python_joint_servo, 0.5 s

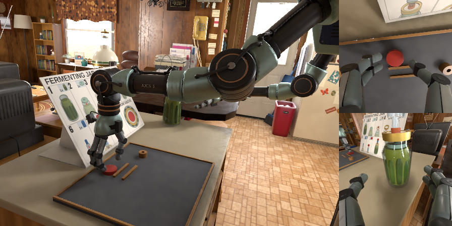R joints 11 -3 69 78 -54 -3, 595 -24 106, 54 81 -23, 83 -56 0, 115, tips 0 -67 145, 12 65 147, -12 65 147. L joints 26 34 55 30 -86 79, 508 532 46, 0 0 -100, 14 -99 0, 53, tips 0 36 146, 12 -35 147, -12 -34 147. Torso joints 885. Base. Camera 6 908 399, 58 -75 -31, -78 -63 6
right.servo_j([0.192, -0.051, 1.205, 1.355, -0.943, -0.045])
right.gripper.move(0.115)
right.move_thumb(0.000, -0.067, 0.145)
right.move_index(0.012, 0.065, 0.147)
right.move_middle(-0.012, 0.065, 0.147)
left.servo_j([0.453, 0.591, 0.965, 0.523, -1.502, 1.384])
left.gripper.move(0.053)
left.move_thumb(0.000, 0.036, 0.146)
left.move_index(0.012, -0.035, 0.147)
left.move_middle(-0.012, -0.034, 0.147)
torso.move(0.885)
base.move(0.000, 0.000, 0.000)

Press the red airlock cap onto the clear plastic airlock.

right.move_thumb(0.000, -0.068, 0.145)
right.move_index(0.012, 0.066, 0.147)
right.move_middle(-0.012, 0.066, 0.147)
left.servo_j([0.469, 0.568, 0.890, 0.501, -1.445, 1.360])
left.gripper.move(0.052)
left.move_thumb(0.000, 0.034, 0.146)
left.move_index(0.012, -0.033, 0.147)
left.move_middle(-0.012, -0.032, 0.147)
